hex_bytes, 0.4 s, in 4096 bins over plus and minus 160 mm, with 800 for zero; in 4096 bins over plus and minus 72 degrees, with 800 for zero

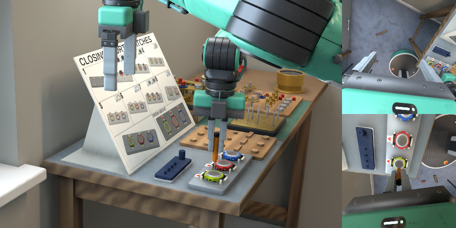R 119 448 1192, 0 100 -1, 100 0 -10, 11. L -78 236 956, 0 100 0, 19 0 98, 110. Base. Camera 545, 1 30 95, 100 -4 0

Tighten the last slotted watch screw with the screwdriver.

74383F7FE7FF80B3D0FFF800800800800800800000800800800
